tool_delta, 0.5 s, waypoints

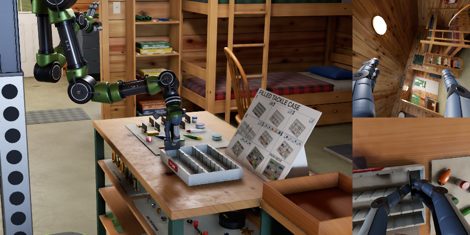R -6 640 1997, -3 100 9, -35 -10 93, 0, tips 0 -8 144, 12 6 146, -12 6 147. L -421 239 2962, 35 -29 89, 10 96 27, 126, tips 0 75 145, 12 -74 147, -12 -74 147. Base. Camera 718, 0 26 97, 100 -1 0

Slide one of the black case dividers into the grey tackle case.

R500500509500500500500t500518491i500484492m500483492 L500500500500500500500i500500500m500500500 B500500500
